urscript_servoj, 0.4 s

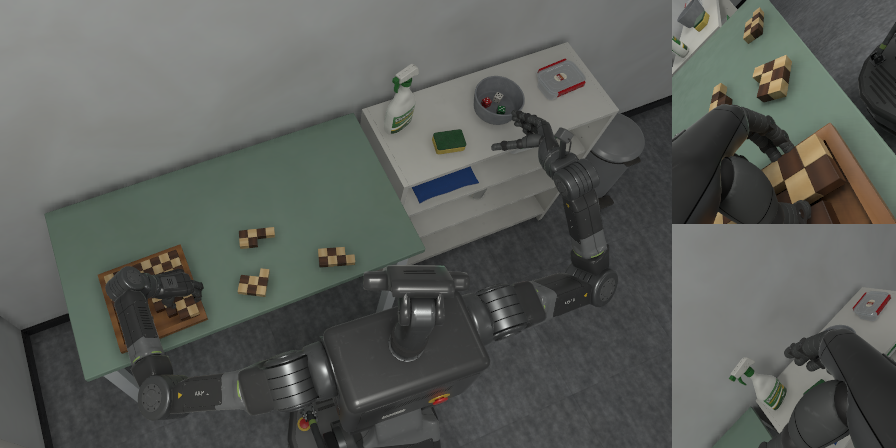R joints 7 62 44 126 -112 84 -88, 401 -421 470, 67 60 -44, 63 -77 -9, 96, tips 15 -12 123, 21 106 124, 4 106 125, -13 107 122, -28 104 102. L joints 22 54 -16 72 94 -88 -92, 397 418 43, 1 -2 -100, -8 100 -2, 46, tips 16 -13 124, 24 -75 126, 6 -74 125, -10 -43 56, -22 -42 51. Torso joints 358. Base. Camera -262 265 1661, 42 -17 -89, -32 -95 3
servoj([0.1232, 1.0832, 0.7660, 2.1992, -1.9465, 1.4604, -1.5281]) # right
rq_move(0) # right
set_thumb([0.015, -0.012, 0.123]) # right
set_index([0.021, 0.106, 0.124]) # right
set_middle([0.004, 0.106, 0.125]) # right
set_ring([-0.013, 0.107, 0.122]) # right
set_little([-0.028, 0.104, 0.102]) # right
servoj([0.3796, 0.9346, -0.2871, 1.2528, 1.6351, -1.5355, -1.6098]) # left
rq_move(133) # left
set_thumb([0.016, -0.013, 0.124]) # left
set_index([0.024, -0.075, 0.126]) # left
set_middle([0.006, -0.074, 0.125]) # left
set_ring([-0.010, -0.043, 0.056]) # left
set_little([-0.022, -0.042, 0.051]) # left
set_torso([0.358])
set_base([0.000, 0.000, 0.0000])

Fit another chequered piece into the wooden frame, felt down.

servoj([0.3804, 0.9358, -0.2862, 1.2522, 1.6363, -1.5371, -1.6100]) # left
rq_move(132) # left
set_thumb([0.016, -0.012, 0.124]) # left
set_index([0.024, -0.076, 0.126]) # left
set_middle([0.005, -0.075, 0.125]) # left
set_ring([-0.010, -0.043, 0.055]) # left
